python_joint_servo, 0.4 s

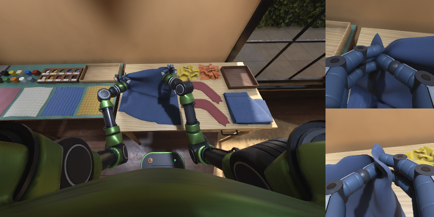R joints -16 7 116 32 -54 75, 668 -41 1038, 95 1 -32, 1 -100 0, 0, tips 0 -6 141, 12 7 144, -12 8 144. L joints 18 5 105 64 -67 41, 678 279 955, 95 1 -33, 1 -100 0, 0, tips 0 4 140, 12 -6 144, -12 -7 145. Torso joints 578. Base. Head 0 62. Camera 97 1 1565, 47 0 -88, 0 -100 0
right.servo_j([-0.277, 0.125, 2.032, 0.557, -0.938, 1.317])
right.gripper.move(0.000)
right.move_thumb(0.000, -0.006, 0.141)
right.move_index(0.012, 0.007, 0.144)
right.move_middle(-0.012, 0.008, 0.144)
left.servo_j([0.319, 0.083, 1.830, 1.125, -1.177, 0.720])
left.gripper.move(0.000)
left.move_thumb(0.000, 0.004, 0.140)
left.move_index(0.012, -0.006, 0.144)
left.move_middle(-0.012, -0.007, 0.145)
torso.move(0.578)
base.move(0.000, 0.000, 0.000)
head.move(-0.002, 1.082)

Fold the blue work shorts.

right.servo_j([-0.252, 0.199, 1.895, 0.665, -0.797, 1.121])
right.move_thumb(0.000, 0.015, 0.128)
right.move_index(0.012, -0.012, 0.135)
right.move_middle(-0.012, -0.011, 0.134)
left.servo_j([0.302, 0.130, 1.683, 1.264, -1.063, 0.484])
left.move_thumb(0.000, -0.016, 0.128)
left.move_index(0.012, 0.012, 0.134)
left.move_middle(-0.012, 0.012, 0.134)
